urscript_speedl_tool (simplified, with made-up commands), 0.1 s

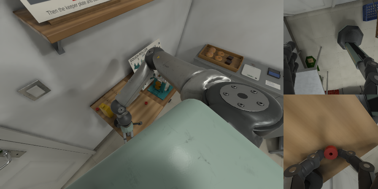R -93 741 196, -2 100 1, 17 1 -99, 22, tips 0 -21 146, 23 102 129, 0 19 147, -23 103 129. L -521 191 -150, 2 100 1, 81 -2 59, 126, tips 0 76 145, 23 -74 147, 0 -74 147, -23 -74 147. Base. Head -36 56. Camera 768, 0 83 55, 100 0 0

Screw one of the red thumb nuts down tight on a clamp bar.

right: speedl(in_tool([0.000, 0.000, 0.000, 0.00, 0.00, 0.00]), a=5)
right: rq_move(244)
right: set_thumb([0.000, 0.033, -0.020])
right: set_index([0.000, -0.021, 0.011])
right: set_middle([0.000, -0.050, -0.030])
right: set_ring([0.000, -0.011, 0.001])
left: speedl(in_tool([0.000, 0.000, 0.000, 0.00, 0.00, 0.00]), a=5)
left: rq_move(0)
left: set_thumb([0.000, 0.000, 0.000])
left: set_index([0.000, 0.000, 0.000])
left: set_middle([0.000, 0.000, 0.000])
left: set_ring([0.000, 0.000, 0.000])
set_base([0.000, 0.000, 0.00])
set_head([0.00, 0.00])
